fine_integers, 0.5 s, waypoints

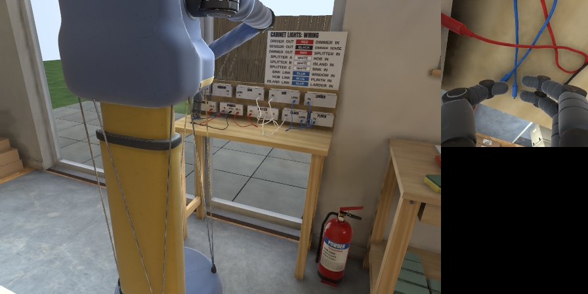R 651 151 871, -3 10 -99, -93 -37 -1, 21, tips 0 -22 159, 15 21 160, -15 21 160. Camera -963 -661 1377, 86 34 -37, 38 -93 1
65069,15068,87064,-25454,17302,1219,2064,0,-2238,15862,1517,2096,15993,-1517,2055,16004

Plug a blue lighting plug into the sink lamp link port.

65171,14705,87118,-25497,17349,1518,2093,0,-2228,15864,1517,2174,15989,-1517,2061,15996
